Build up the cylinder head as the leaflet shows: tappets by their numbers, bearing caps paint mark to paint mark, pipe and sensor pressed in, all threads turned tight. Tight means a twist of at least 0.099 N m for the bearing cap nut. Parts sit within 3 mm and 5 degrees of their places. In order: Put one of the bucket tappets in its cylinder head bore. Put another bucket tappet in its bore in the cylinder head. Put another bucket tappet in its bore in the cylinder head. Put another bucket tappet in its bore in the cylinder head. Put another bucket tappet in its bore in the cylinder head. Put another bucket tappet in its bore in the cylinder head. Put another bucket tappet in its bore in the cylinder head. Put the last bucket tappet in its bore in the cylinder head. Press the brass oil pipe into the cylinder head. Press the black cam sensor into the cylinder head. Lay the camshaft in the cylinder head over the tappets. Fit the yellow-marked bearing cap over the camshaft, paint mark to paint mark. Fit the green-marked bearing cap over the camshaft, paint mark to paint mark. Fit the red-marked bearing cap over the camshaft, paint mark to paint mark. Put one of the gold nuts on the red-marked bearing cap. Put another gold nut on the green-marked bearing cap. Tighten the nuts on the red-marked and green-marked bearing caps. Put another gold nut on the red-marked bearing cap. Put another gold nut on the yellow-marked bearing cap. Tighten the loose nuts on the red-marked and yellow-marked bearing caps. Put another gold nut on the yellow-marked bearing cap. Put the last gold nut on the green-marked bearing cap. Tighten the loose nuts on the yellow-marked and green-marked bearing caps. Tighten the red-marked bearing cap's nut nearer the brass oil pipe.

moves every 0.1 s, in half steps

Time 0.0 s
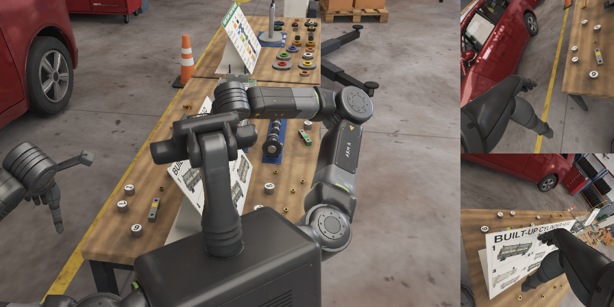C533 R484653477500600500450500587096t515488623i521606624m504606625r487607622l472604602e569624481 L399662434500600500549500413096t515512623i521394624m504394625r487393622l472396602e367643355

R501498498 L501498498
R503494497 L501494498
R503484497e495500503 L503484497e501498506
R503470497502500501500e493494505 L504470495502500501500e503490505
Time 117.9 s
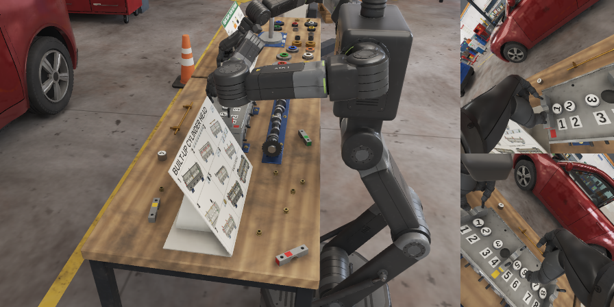C533 R498657635499600500401499488040t515509625i515584625m506544574r490540566l479539559e588595679 L489663583500600500600500505023t515479624i515427625m506455563r490457556l478458551e501616506

R499498494 L493410448500530500500t499501500i502499500e482450429
R487506482501498498500 L492418434500532500500i502499500e486456412
R471514466501496498500e453480491 L488426426500532500500i502499500
R455522448500492500500 L484436418500530497500i503499500
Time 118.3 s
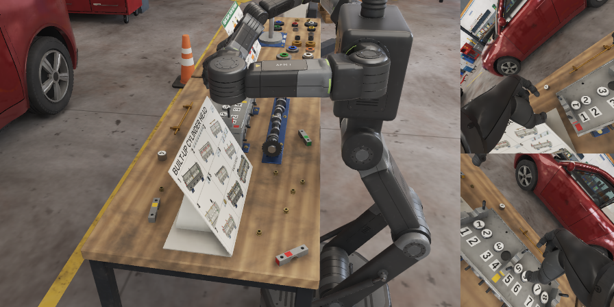C533 R495659632500600500401500486040t515509625i515584625m506544574r490540566l479539559e583593677 L487646570499600500598501482024t514480624i518425625m506455563r490457556l478458551e498606487

R440528434500490500500 L485444413500530497500
R434536429500490500500 L486452412500532500500i502500500
R431534426499490502500 L487458415500530500500
R434534426499492502500e406502450 L490470433500522500500
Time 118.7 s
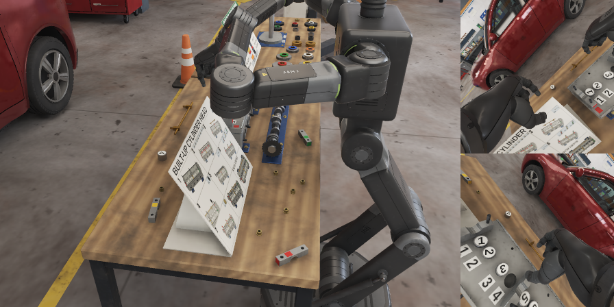C533 R481666617501600500402501479040t515509625i515584625m506544574r490540566l479539559e562591670 L483635552500600500592500460025t514480624i521425625m506455563r490457556l478458551e501603464

R434534426500490503500 L495480455500514500500
R434534429502490501500 L500490477500508500500
R433534430500490500500
R433536430499490502500 L501500498
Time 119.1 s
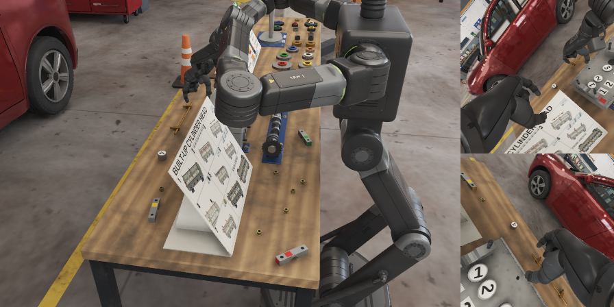C533 R466674602501600500404501472040t515509625i515584625m506544574r490540566l479539559e543594657 L482633546500600500589501454025t514480624i521425625m506455563r490457556l478458551e504603457

R434538429500490503500e430532428
R434540429500490503500e433530420
R434542432500492503500
R434546432500490503500
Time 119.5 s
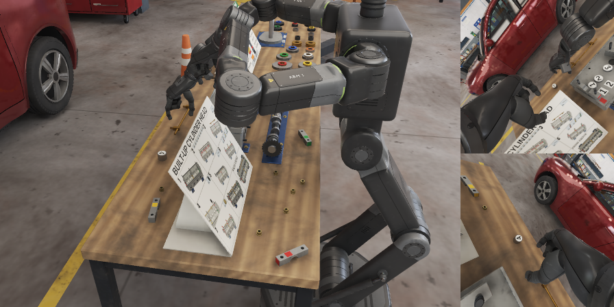C533 R452683587501600500406501465040t515509625i515584625m506544574r490540566l479539559e529601640 L482633546500600500589500454025t514480624i521425625m506455563r490457556l478458551e504603457

R436548433500490503500
R442554441500490503500
R451558450499492502500
R467552468499494502500
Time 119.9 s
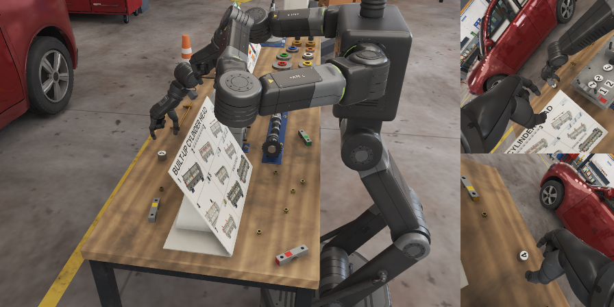C533 R439695573501600499409500458040t515509625i515584625m506544574r490540566l479539559e522616622 L482633546500600500589500454025t514480624i521425625m506455563r490457556l478458551e504603457

R484542485502496501500
R496522499
hold
hold
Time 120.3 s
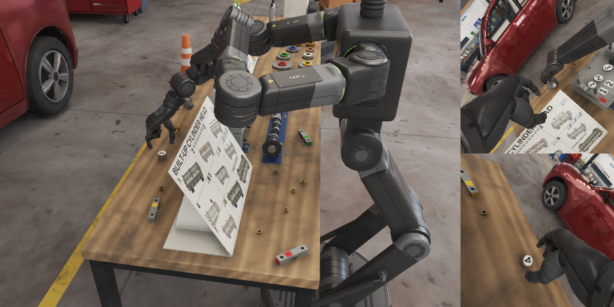C533 R436701571500600500410500456040t515509625i515584625m506544574r490540566l479539559e522622616 L482633546500600500589500454025t514480624i521425625m506455563r490457556l478458551e504603457

hold
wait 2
L502498501
L502500504
hold
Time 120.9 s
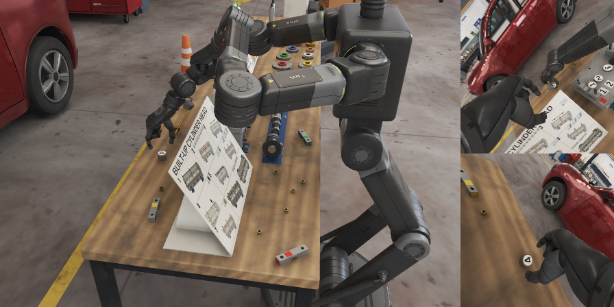C533 R436701571500600500410500457040t515509625i515584625m506544574r490540566l479539559e522622616 L482633546500600500589500454025t514480624i521425625m506455563r490457556l478458551e504603457

hold
hold
R502508501t500504500i500495500
R502518501
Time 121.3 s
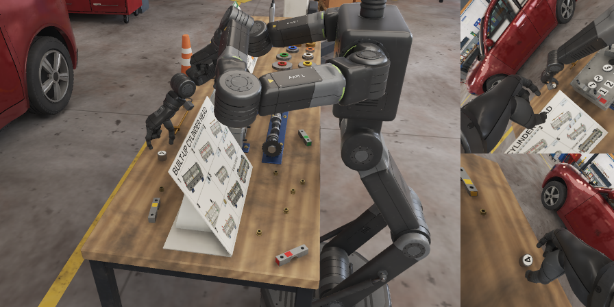C533 R436702571500600500410500457039t515510625i515583625m506544574r490540566l479539559e522623616 L482633546500600500589500454025t514480624i521425625m506455563r490457556l478458551e504603457

R504524501i500495500
R503522500t500503500i500495500
R502522501499500502500t500503500i500495500
R503520500t500504500i500495500
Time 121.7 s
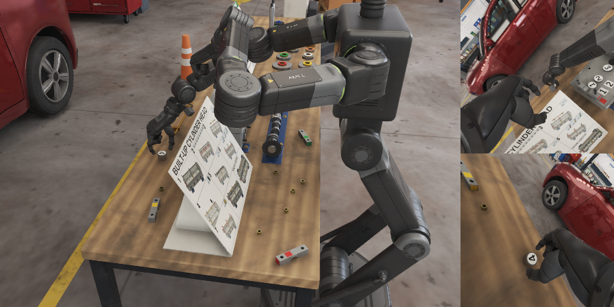C533 R436708572500600500410500457030t515514625i515576625m506544574r490540566l479539559e522627613 L482633546500600500589500454025t514480624i521425625m506455563r490457556l478458551e504603457

R503516503t500504500i500495500
R503512500t500504500i500495500
R503506500t500505500i500495500
Rt500505500i500495500
